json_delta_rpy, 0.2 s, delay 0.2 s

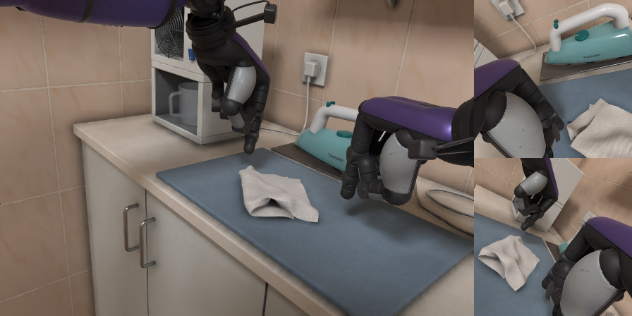R 794 -423 920, 37 21 -90, 87 25 42, 0, tips 37 77 141, 30 82 217, 11 76 130, -17 70 116, -39 68 105. L 970 -232 922, -14 -9 -99, -93 35 10, 0, tips 36 -77 140, 30 -84 218, 11 -76 130, -18 -70 116, -39 -68 105. Camera 169 -256 1204, 93 5 -37, 8 -99 7

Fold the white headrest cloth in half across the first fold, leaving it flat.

{"right": {"position": {"x": 0.2, "y": 6.5, "z": -0.2}}, "left": {"position": {"x": 0.1, "y": 0.0, "z": 0.0}}}
